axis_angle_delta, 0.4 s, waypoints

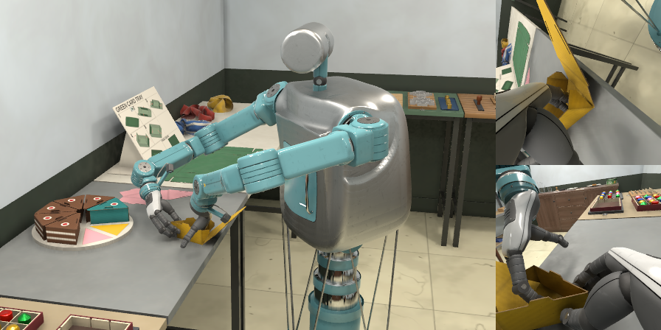R 453 -174 827, -59 44 -67, 63 77 -5, 23, tips 15 27 124, 21 65 126, 4 66 125. L 442 -88 824, 48 -13 -87, 55 81 19, 96, tips 15 21 118, 22 -115 118, 4 -115 120. Base. Camera 924 1500 1598, -37 -88 -31, -92 39 0

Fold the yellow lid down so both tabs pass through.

right position: -0.2 0.2 0.0; rotation: 0.87 0.42 0.26 0.1; gripper: 2.1; thumb: 0.1 0.2 0.0; index: 0.0 -0.1 0.0; middle: 0.0 0.0 0.0
left position: 0.1 0.1 -0.3; rotation: 0.87 -0.48 0.07 1.2; thumb: 0.0 0.0 0.1; index: 0.3 0.1 0.0; middle: 0.0 0.0 0.0
base: 0.0 0.0 0.0
